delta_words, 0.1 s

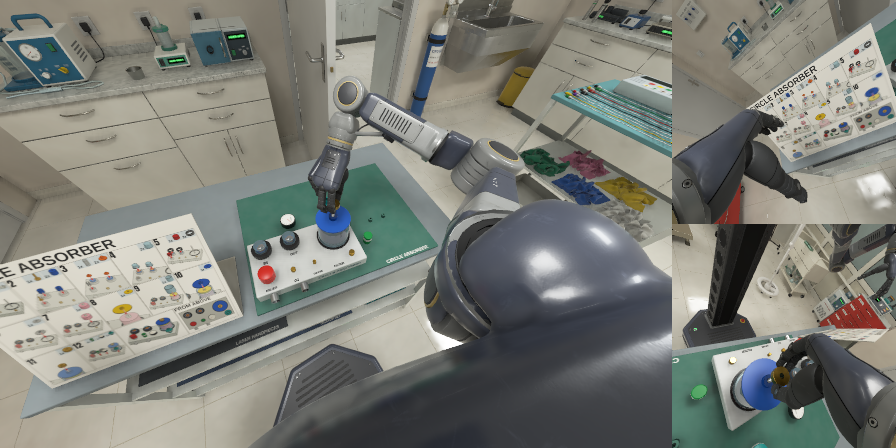R -5 431 380, 0 100 0, -46 0 -89, 25, tips 15 27 124, 24 67 126, 6 67 125, -10 43 56, -22 42 51. L -463 320 -12, 0 100 0, 50 0 -86, 96, tips 15 12 123, 21 -106 124, 4 -106 125, -13 -107 122, -28 -104 102. Base. Head -30 54. Camera 629, 0 81 59, 100 0 0

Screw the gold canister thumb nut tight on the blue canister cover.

R left 3 down 7 near 1 ccw 1 close 14t501511498i499494498m500497499r500499500l501499500 L right 0 tipaway 0 B500500500
